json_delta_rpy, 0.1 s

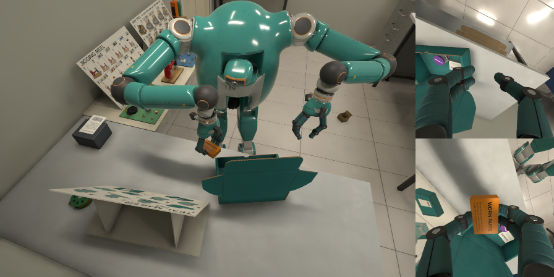R 409 -148 946, 0 1 -100, -73 68 0, 39, tips 0 -28 145, 12 28 147, -12 28 146. L 381 213 957, 21 -13 -97, 2 99 -13, 34, tips 0 26 145, 12 -25 147, -12 -25 146. Base. Camera 894 -148 1580, -64 -1 -77, 4 100 -4

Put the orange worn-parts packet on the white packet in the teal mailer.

{"right": {"position": {"x": 5.2, "y": 23.9, "z": 13.3}, "rotation": {"roll": 0.0, "pitch": 0.0, "yaw": 3.2}, "grip": 0.19}}
